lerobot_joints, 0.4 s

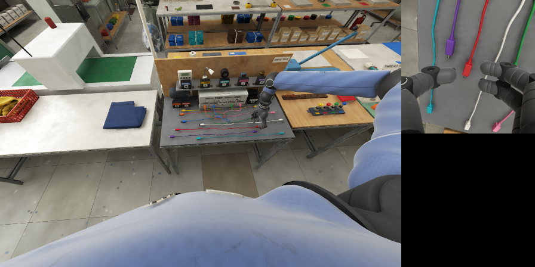R joints 79 54 -109 93 -71 -10 118, 686 -479 46, -8 -12 -99, 98 19 -11, 33, tips 0 -28 159, 15 27 160, -15 27 160. Torso joints 876. Base. Camera 125 -14 876, 52 -3 -85, -6 -100 -1
{"j1.pos": 79.1, "j2.pos": 54.2, "j3.pos": -108.7, "j4.pos": 93.2, "j5.pos": -71.0, "j6.pos": -10.4, "j7.pos": 118.2, "grip.pos": 21, "thumb_x.pos": 0.0, "thumb_y.pos": -28.2, "thumb_z.pos": 159.0, "index_x.pos": 15.2, "index_y.pos": 26.8, "index_z.pos": 160.2, "middle_x.pos": -15.2, "middle_y.pos": 27.1, "middle_z.pos": 160.5, "t1.pos": 876.0, "forward.pos": 0.0, "left.pos": 0.0, "turn_left.pos": 0.0}

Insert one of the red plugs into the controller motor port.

{"j1.pos": 78.4, "j2.pos": 54.2, "j3.pos": -108.5, "j4.pos": 92.6, "j5.pos": -70.6, "j6.pos": -10.4, "j7.pos": 119.3, "grip.pos": 21, "thumb_x.pos": 0.0, "thumb_y.pos": -28.2, "thumb_z.pos": 158.9, "index_x.pos": 15.2, "index_y.pos": 26.9, "index_z.pos": 160.1, "middle_x.pos": -15.2, "middle_y.pos": 27.2, "middle_z.pos": 160.4, "t1.pos": 876.1, "forward.pos": 0.0, "left.pos": 0.0, "turn_left.pos": 0.0}
